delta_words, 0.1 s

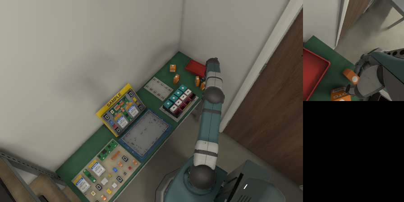R 296 1273 847, -41 80 44, 54 60 -59, 24, tips 15 33 125, 23 71 100, 5 74 106. Base. Camera 2134, -4 87 49, 100 5 0

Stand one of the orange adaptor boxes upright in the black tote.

R right 0 tipaway 0 close 5t500508498i500500500m500500500
